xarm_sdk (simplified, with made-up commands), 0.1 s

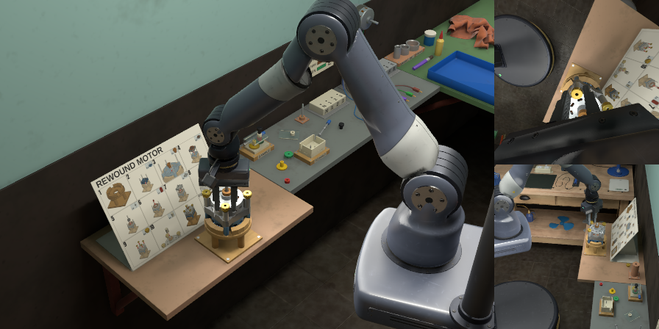R 505 -14 160, 0 -1 -100, 95 30 0, 27. Base. Camera 54 1064 1189, 27 -74 -62, -94 -34 -1
arm.set_servo_cartesian([504.9, -14.1, 159.7, 179.9, 0.4, 107.5])
arm.set_gripper_position(206)
base.move(0.0, 0.0, 0.0)

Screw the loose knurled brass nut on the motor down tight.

arm.set_servo_cartesian([504.8, -14.2, 160.0, 180.0, 0.4, 135.0])
base.move(0.0, 0.1, 0.0)
